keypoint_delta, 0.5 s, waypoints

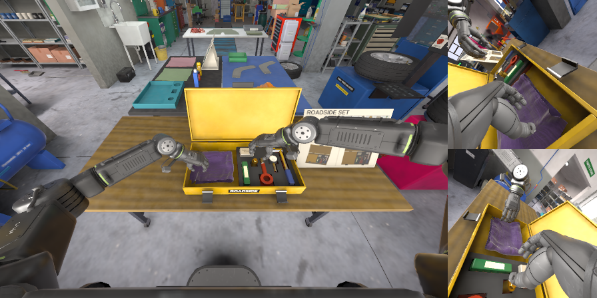R 135 450 376, -8 100 4, -88 -9 47, 36, tips 13 15 104, 18 64 106, 4 64 105, -10 64 102, -23 66 91. L -112 549 377, -1 99 13, -100 0 -3, 34, tips 13 -16 105, 18 -63 105, 3 -63 105, -11 -63 102, -23 -65 92. Base. Head 0 48. Camera 1422, 0 74 67, 100 0 0

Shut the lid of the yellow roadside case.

R500500500t500500500i500500499m499499500l499500500 L499433511497501473491501505t500500500i500499500m500500500r500500500l500500500 B500500500
